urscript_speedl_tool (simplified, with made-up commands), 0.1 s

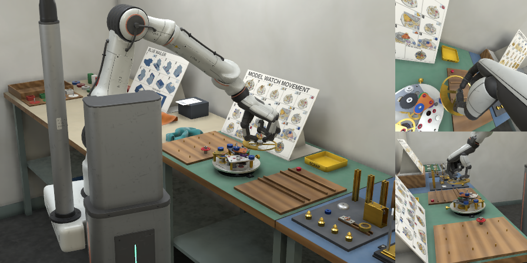R 224 737 1943, -1 100 1, 100 1 3, 5, tips 25 47 155, 25 83 157, 9 64 89, -14 60 80, -31 59 72. Base. Camera 872, 0 34 94, 100 0 0

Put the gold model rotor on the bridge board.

speedl(in_tool([-0.138, 0.167, 0.074, 0.00, 0.04, 0.80]), a=5)
rq_move(255)
set_thumb([0.000, 0.000, 0.000])
set_index([0.000, 0.000, 0.000])
set_middle([0.000, 0.000, 0.000])
set_ring([0.000, 0.000, 0.000])
set_little([0.000, 0.000, 0.000])
set_base([0.000, 0.000, 0.00])
